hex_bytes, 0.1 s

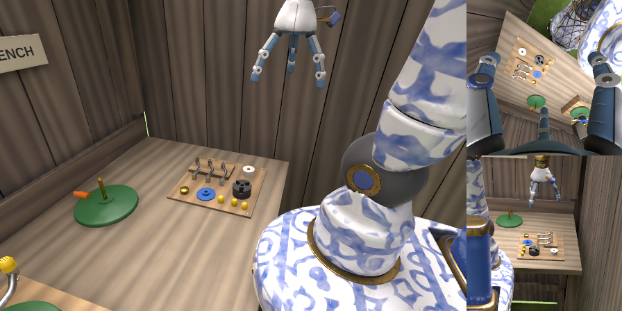R 132 137 588, 0 100 0, -26 0 -97, 142, tips 0 -82 147, 71 41 147, -71 41 147. Base. Camera 506, 2 52 85, 100 -3 0

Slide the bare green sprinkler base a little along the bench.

80080080080080080000080080080080080080080080080083580F7FF
